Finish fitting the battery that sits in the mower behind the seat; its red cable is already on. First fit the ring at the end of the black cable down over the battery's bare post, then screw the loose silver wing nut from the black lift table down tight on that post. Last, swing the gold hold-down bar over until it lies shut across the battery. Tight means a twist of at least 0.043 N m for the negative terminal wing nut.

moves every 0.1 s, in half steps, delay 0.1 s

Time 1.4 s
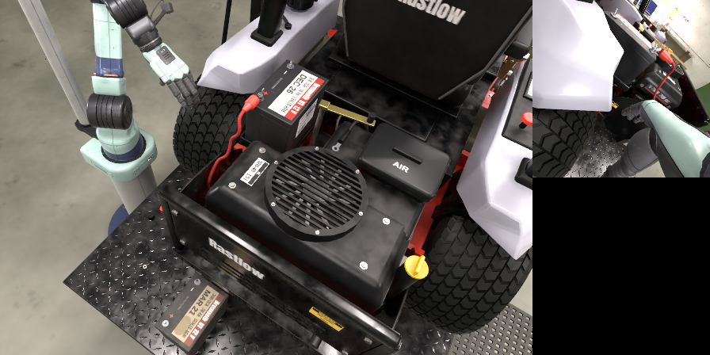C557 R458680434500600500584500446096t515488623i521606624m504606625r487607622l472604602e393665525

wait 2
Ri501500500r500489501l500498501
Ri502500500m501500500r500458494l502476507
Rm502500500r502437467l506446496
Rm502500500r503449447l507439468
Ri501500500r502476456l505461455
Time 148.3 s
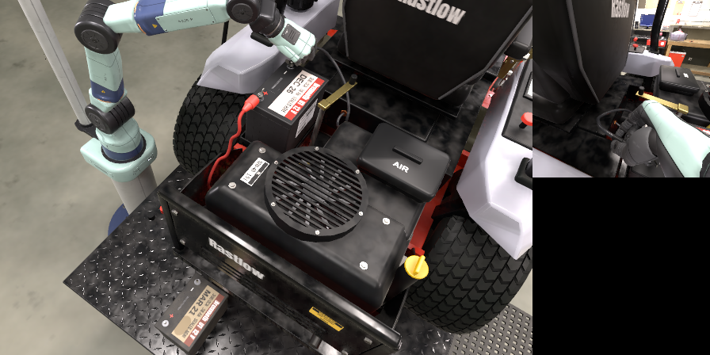C557 R540654451525583550589501454000t517536624i516557625m506533594r490543556l478542551e413647449

R483500510502454498500
R483500510502454498500
R483500508502456498500
R483498507502458500500
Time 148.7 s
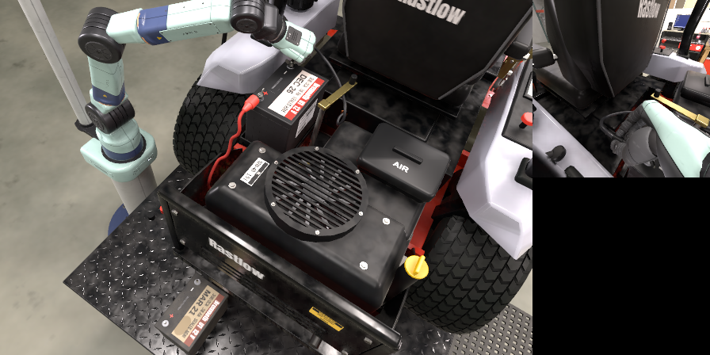C557 R537654453511582556598500480000t517536624i516557625m506533594r490543556l478542551e417649442

R485498507502464500500
R488502503500470500500t496510496i502487495m500500499
R492502503500480500500i502487494
Rt498513494i503485493
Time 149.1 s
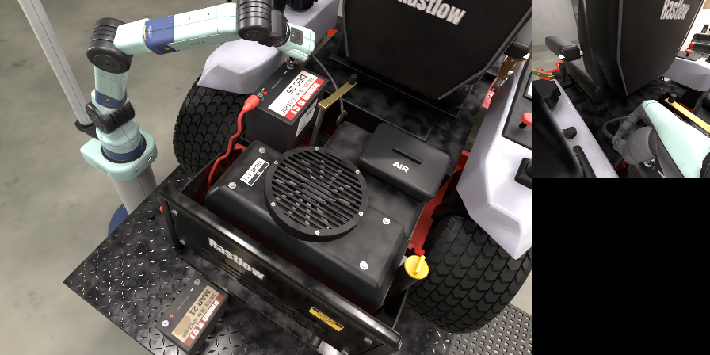C557 R535653453500582557600500501000t519543622i516554624m506535597r490543556l478542551e421652438

hold
hold
R498502500
hold
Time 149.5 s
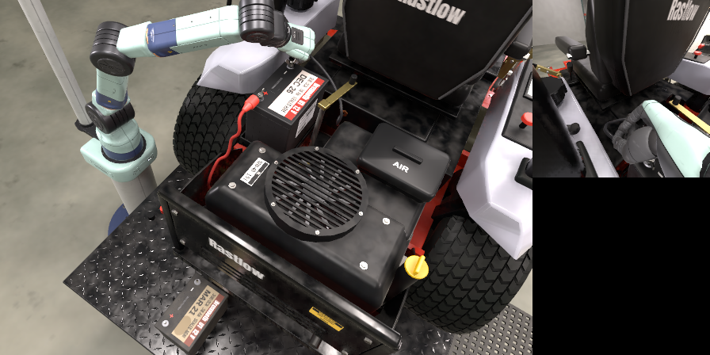C557 R534653454498582557600500504000t519544622i518554624m506535596r490543556l478542551e422652437

R500500500500500500500
hold
hold
hold
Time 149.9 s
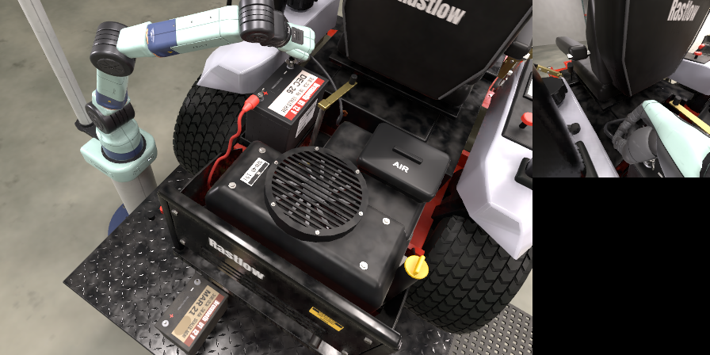C557 R534653454498582557600499504000t519544621i518554624m506535596r490543556l478542551e422652437

hold
hold
hold
hold
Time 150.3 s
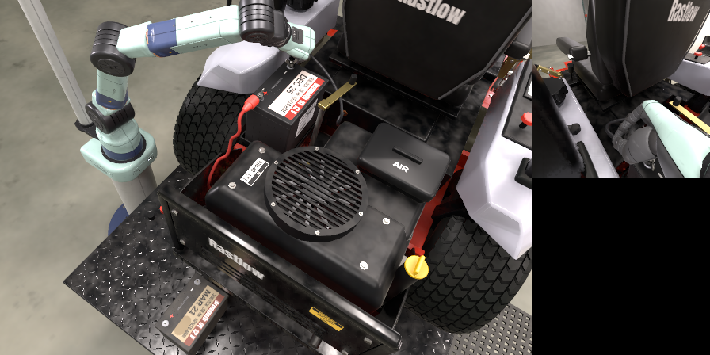C557 R534653454498582557600499504000t519544621i518553624m506535596r490543556l478542551e422652437

hold
hold
hold
hold
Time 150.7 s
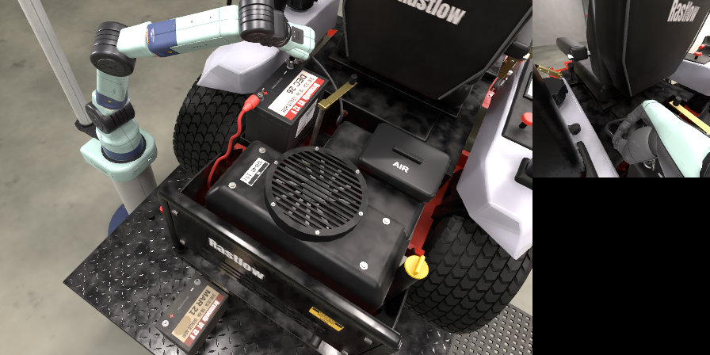C557 R534653454498582557600499504000t519544621i518553624m506535596r490543556l478542551e422652437

hold
hold
hold
hold
hold
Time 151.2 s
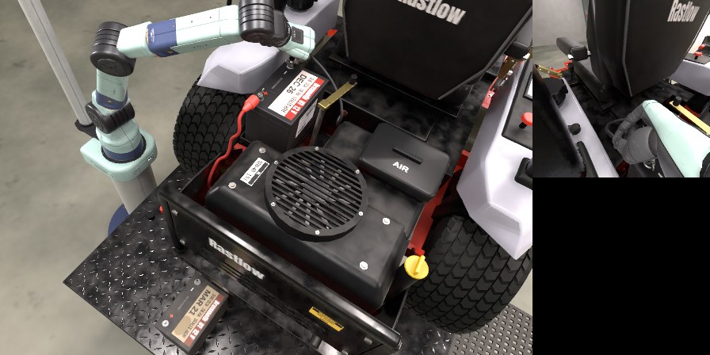C557 R534653454498582557600499504000t519544621i518554624m506535596r490543556l478542551e422652437

hold
hold
hold
hold
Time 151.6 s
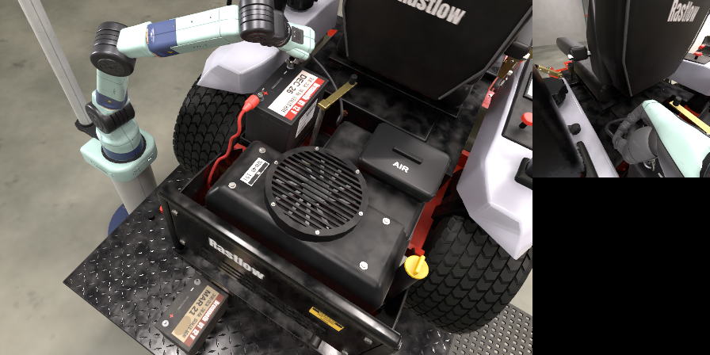C557 R534653454498582557600499504000t519544621i518554624m506535596r490543556l478542551e422652437

hold
hold
hold
hold
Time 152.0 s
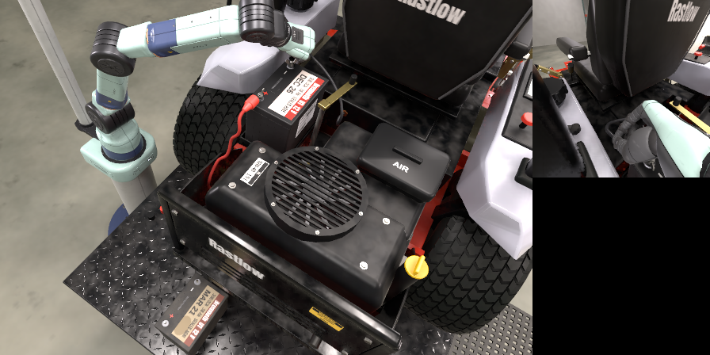C557 R534653454498582557600499504000t519544621i518554624m506535596r490543556l478542551e422652437

hold
hold
hold
hold
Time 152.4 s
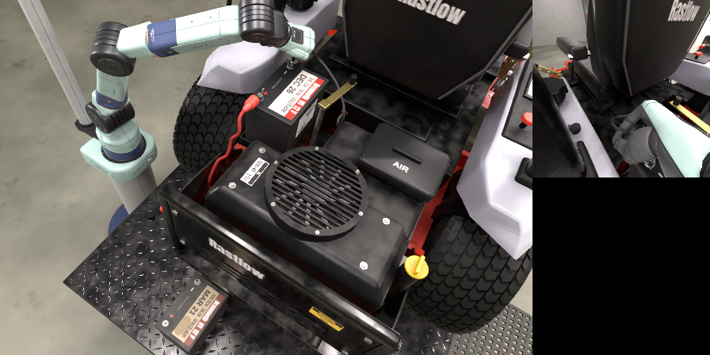C557 R534653454498582557600500504000t519544622i518553624m506535596r490543556l478542551e422652437

R500476498
R498454496496500500500
R490446483486496499500
R479456468472494497500
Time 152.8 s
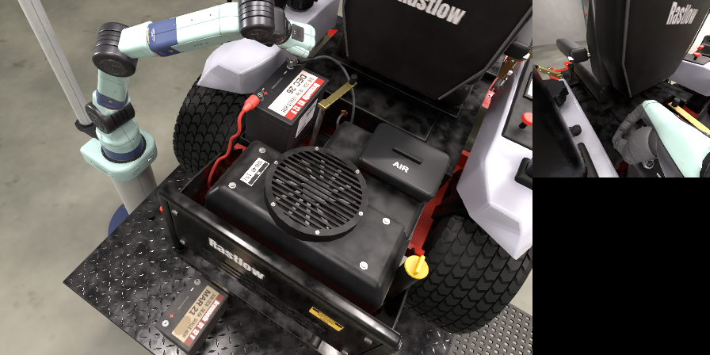C557 R534648453498583556600500504000t519544622i518553624m506535596r490543556l478542551e426653437

R470474455462490497500
R466486451458488494500
R464494451456488494500
R464496451456488494500
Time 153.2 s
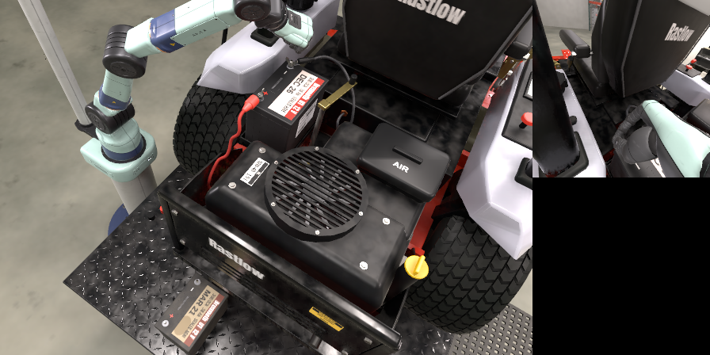C557 R529644445498593537599499511000t519544622i518553624m506535596r490543556l478542551e427654439

R465498449456490496500
R466498451456490496500
R470498457462490497500
R477500466468492497500
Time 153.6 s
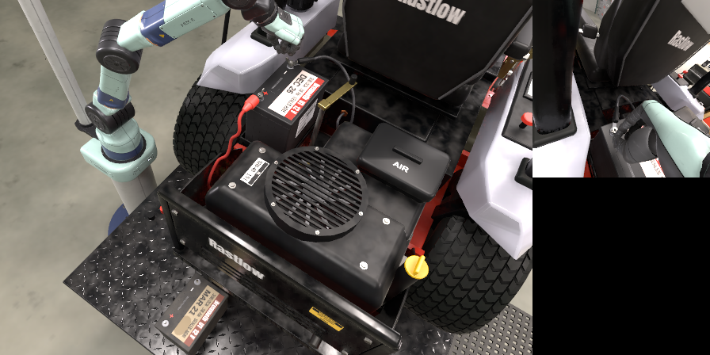C557 R523644435499599511599499517000t519544622i518553624m506535596r490543556l478542551e423651441

R486500479480494498500
hold
hold
hold
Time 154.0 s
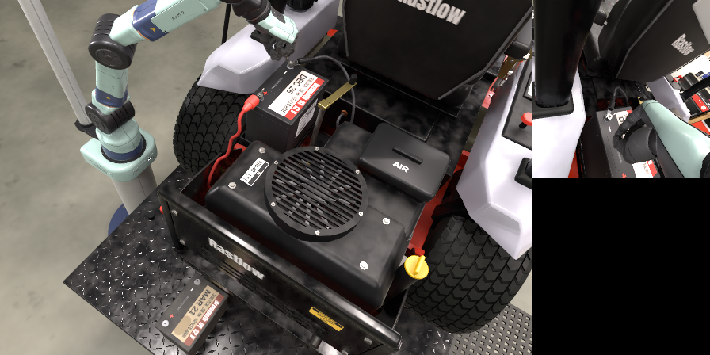C557 R520644431500600499598500520000t519544622i518553624m506535596r490543556l478542551e421650442

Rt498508496i501490496
Rt508509496i499502500m500502503r500500501
Rt527523488i499538502m499527526r500495513l501497505
Rt539534477i504573489m498576531r498509549l499498529
Rt533540467i507579475m498599511r493556562l491528552
Rt513539462i506550475m500584484r491601531l481575535
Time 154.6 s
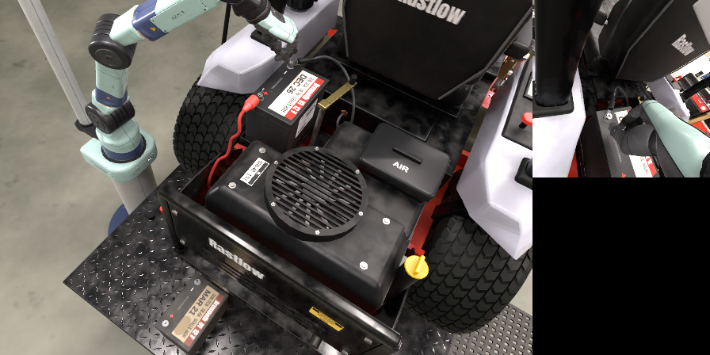C557 R520644431500600500598500520012t552568607i518607623m504584629r490540588l478536568e421650442

Rt500529471i506520484r495589498l483578509
Rt493516485i504506494m501515488
Rt495504498i504501499m500499501r501510492
Rt497494509i503489509m500451519r501479512l500498501
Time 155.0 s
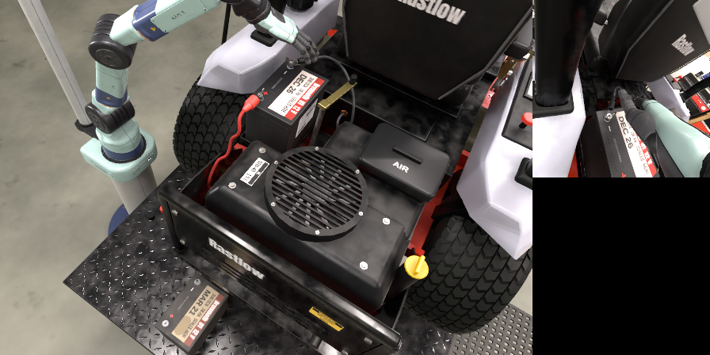C557 R520644431500600500598500520026t557603574i526640601m504647608r483638604l461617592e421650442

Rt493485516i503484513m501404498r504424511l506458514
Rt484480517i502479515m501404457r507402472l514424492
Rt481485509i501484509m500443442r506428444l516430461
Rt485490505i500489506r503474445l515464451
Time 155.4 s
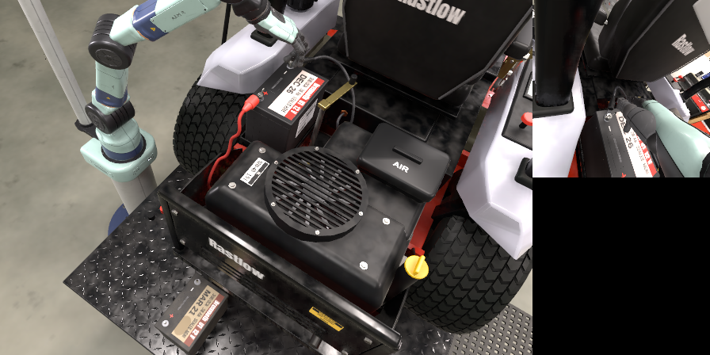C557 R520644431500600500598500520000t544586592i529622616m505544592r489547599l466554597e421650442

Rt492497500i500491504l506495470
Rt498498500m500500493l500500492
R498502498t500497500m500501495l500500498
R489510493t500497501l500500499
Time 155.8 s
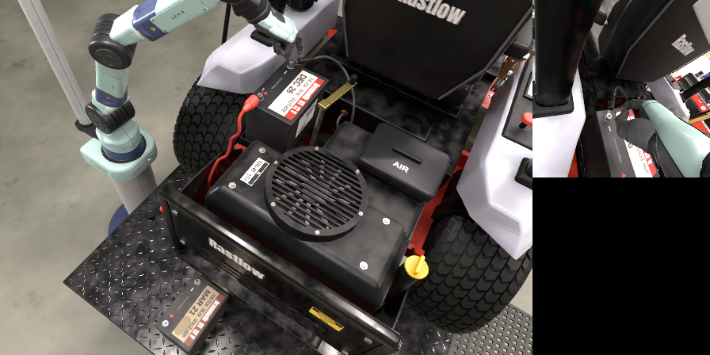C557 R520644431500600500598500520000t533581593i529610621m505539566r490538559l478537556e421650442

R479520488t501497501
R475530490t499499501
R478534494
R488530499
